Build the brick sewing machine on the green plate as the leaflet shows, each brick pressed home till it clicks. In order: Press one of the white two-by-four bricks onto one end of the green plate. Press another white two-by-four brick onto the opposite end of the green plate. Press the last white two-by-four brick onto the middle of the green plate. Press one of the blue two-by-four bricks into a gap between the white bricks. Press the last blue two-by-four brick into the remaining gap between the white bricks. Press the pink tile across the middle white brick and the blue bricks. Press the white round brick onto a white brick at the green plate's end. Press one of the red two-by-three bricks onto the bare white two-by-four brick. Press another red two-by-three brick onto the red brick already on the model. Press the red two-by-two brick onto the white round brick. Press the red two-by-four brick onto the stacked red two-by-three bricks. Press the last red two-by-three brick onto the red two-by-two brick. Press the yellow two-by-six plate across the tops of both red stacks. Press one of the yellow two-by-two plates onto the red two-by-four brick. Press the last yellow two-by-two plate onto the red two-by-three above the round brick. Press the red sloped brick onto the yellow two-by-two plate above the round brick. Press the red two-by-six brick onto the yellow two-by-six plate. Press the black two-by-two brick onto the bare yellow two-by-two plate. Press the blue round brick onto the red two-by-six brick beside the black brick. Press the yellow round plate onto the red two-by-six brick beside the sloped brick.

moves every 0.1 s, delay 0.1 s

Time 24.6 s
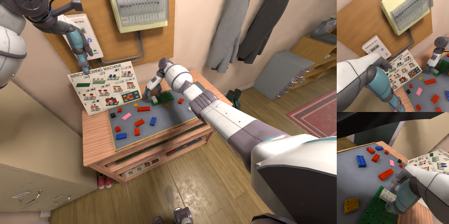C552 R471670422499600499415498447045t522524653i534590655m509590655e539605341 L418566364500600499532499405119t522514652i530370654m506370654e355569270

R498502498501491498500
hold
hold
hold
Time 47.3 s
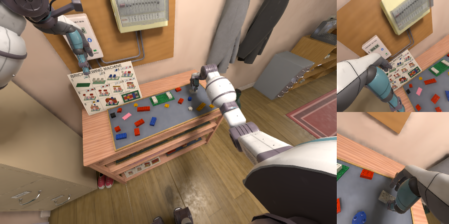C552 R554669449500600500483500599042t521527653i534589654m509590655e588631314 L418566364500600499532499405119t522514652i530370654m506370654e355570270

hold
hold
R499502500
hold
hold
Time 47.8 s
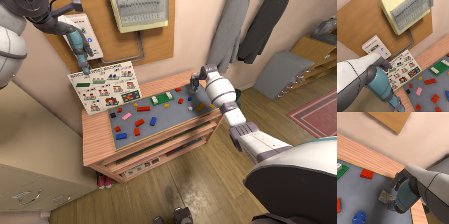C552 R554670449500600500483500599042t521527653i534589654m509590655e587631314 L418567364500600499532499405119t522514652i530370654m506370654e355570270

hold
R500507499
R500514500
R500517500
R500515500t500502500i500499500m500498500
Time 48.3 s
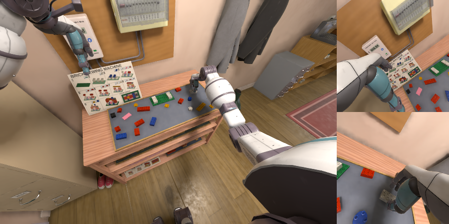C552 R554674449500600500483500599042t521527653i534589654m509590655e587632313 L418567364500600499532499405119t522514652i530370654m506370654e355570270

R500512500t500503500
R500508500t501512498i499495499m500494498
R500503500t500501500i500499500m500499500
Rt500508498i500496499m500495499
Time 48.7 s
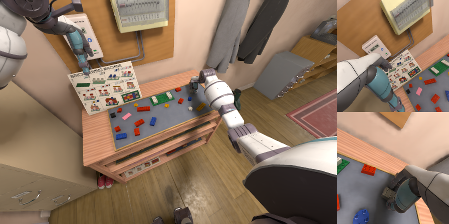C552 R554677449500600500483500599032t522534652i533586654m509586654e586632313 L418567364500600499532499405119t522514652i530370654m506370654e355570270

Rt499497501i501501501m500500501
Rt499501501i500497501m500497501
Rt500501500i500499500m500499500
Rt502518496i499491498m500490497
